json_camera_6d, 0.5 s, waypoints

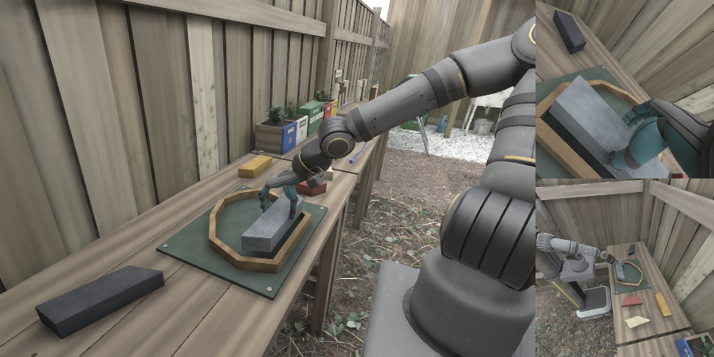R 25 75 638, -2 91 42, -89 -21 40, 51, tips 13 7 105, 18 71 105, 3 71 106. Base. Camera 1260, 3 -91 -42
{"arm": {"position": [0.025, 0.075, 0.638], "rotation": [-0.454, 0.366, -0.812, -0.891, -0.208, 0.404], "gripper": 0.051, "thumb": [0.013, 0.007, 0.105], "index": [0.018, 0.071, 0.105], "middle": [0.003, 0.071, 0.106]}, "base": [0.000, 0.000, 0.000]}

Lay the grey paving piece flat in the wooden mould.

{"arm": {"position": [0.029, 0.104, 0.648], "rotation": [-0.455, 0.366, -0.812, -0.891, -0.203, 0.407], "gripper": 0.036, "thumb": [0.016, 0.042, 0.097], "index": [0.017, 0.049, 0.101], "middle": [0.003, 0.059, 0.103]}, "base": [0.000, 0.000, 0.000]}
